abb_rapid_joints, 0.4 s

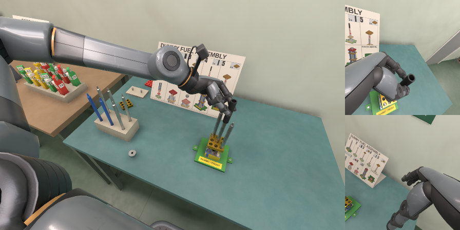R joints 7 126 22 112 132 -60 29, 503 -258 430, -5 26 -97, 99 17 0, 96, tips 17 -13 122, 29 106 123, 6 107 125, -18 107 121. L joints 102 82 -108 120 -39 20 -145, 464 -8 261, -33 -77 -55, -94 21 27, 5, tips 16 -29 123, 24 -55 124, 6 -45 63, -14 -42 56. Torso joints 570. Base. Head 22 47. Camera 124 30 564, 63 26 -74, 38 -93 0
T_ROB_R: MoveAbsJ [7.4,125.6,21.7,111.8,131.5,-60.3,28.8], vmax, fine, tool0;
T_ROB_R: g_MoveTo 96.0;
T_ROB_R: Set_thumb [16.9,-12.7,121.9];
T_ROB_R: Set_index [29.1,106.0,123.5];
T_ROB_R: Set_middle [5.6,107.0,124.6];
T_ROB_R: Set_ring [-18.0,106.8,121.1];
T_ROB_L: MoveAbsJ [102.4,81.6,-108.0,120.4,-39.4,19.8,-144.7], vmax, fine, tool0;
T_ROB_L: g_MoveTo 4.7;
T_ROB_L: Set_thumb [15.9,-29.1,123.1];
T_ROB_L: Set_index [24.3,-55.5,124.3];
T_ROB_L: Set_middle [5.6,-44.9,63.4];
T_ROB_L: Set_ring [-13.5,-42.5,56.5];
Set_torso [569.7];
Set_base [0.0,0.0,0.0];
Set_head [22.2,47.5];

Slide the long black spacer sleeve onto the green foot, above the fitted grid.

T_ROB_R: MoveAbsJ [7.6,125.4,21.6,111.9,131.4,-60.4,28.9], vmax, fine, tool0;
T_ROB_R: Set_thumb [16.8,-12.7,121.9];
T_ROB_L: MoveAbsJ [89.5,77.1,-106.2,118.8,-42.1,12.5,-150.8], vmax, fine, tool0;
T_ROB_L: g_MoveTo 0.0;
T_ROB_L: Set_thumb [19.3,-44.2,118.9];
T_ROB_L: Set_index [23.6,-42.5,118.8];
T_ROB_L: Set_middle [5.6,-44.5,63.7];
T_ROB_L: Set_ring [-13.4,-42.5,56.4];
Set_head [22.1,47.5];
